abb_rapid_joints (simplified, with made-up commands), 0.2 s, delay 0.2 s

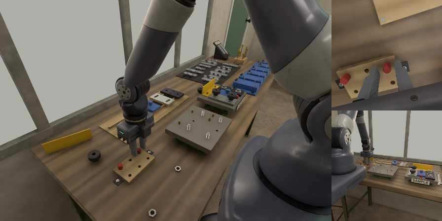R joints -10 51 100 0 29 11, 455 72 27, 0 0 -100, -2 -100 0, 29. Torso joints 535. Base. Camera 157 352 438, 48 -69 -54, -81 -58 2
MoveAbsJ [-10.1,50.5,100.1,0.5,29.3,10.6], v10, fine, tool0;
g_MoveTo 29.0;
Set_torso [535.1];
Set_base [0.0,0.0,0.0];

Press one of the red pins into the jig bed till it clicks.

MoveAbsJ [-10.0,51.0,100.1,0.5,28.8,10.5], v10, fine, tool0;
